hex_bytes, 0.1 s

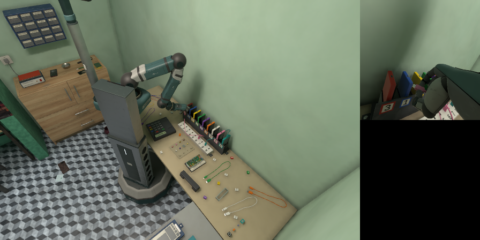R 61 1079 1124, 36 87 35, 93 -32 -18, 0, tips 18 37 105, 19 57 106, 7 45 63. Base. Camera 1249, 1 73 69, 100 -1 0

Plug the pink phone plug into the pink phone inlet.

7788D07C27E66E06FCFFF800800800800800800800800800800800800
